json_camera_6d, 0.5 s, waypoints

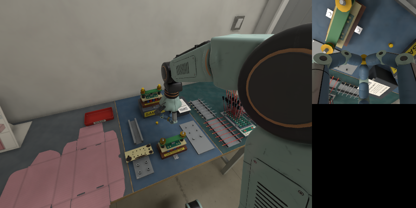R 62 73 612, 0 74 67, -35 -63 69, 9, tips 0 -13 132, 11 6 133, -11 6 133. Base. Camera 611, 0 -75 -66
{"arm": {"position": [0.062, 0.073, 0.612], "rotation": [-0.937, 0.232, -0.260, -0.348, -0.629, 0.695], "gripper": 0.009, "thumb": [0.000, -0.013, 0.132], "index": [0.011, 0.006, 0.133], "middle": [-0.011, 0.006, 0.133]}, "base": [0.000, 0.000, 0.000]}

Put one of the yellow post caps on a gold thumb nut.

{"arm": {"position": [0.124, 0.109, 0.576], "rotation": [-0.934, 0.236, -0.267, -0.356, -0.628, 0.692], "gripper": 0.000, "thumb": [0.000, -0.009, 0.130], "index": [0.005, 0.002, 0.128], "middle": [-0.005, 0.003, 0.128]}, "base": [0.000, 0.000, 0.000]}
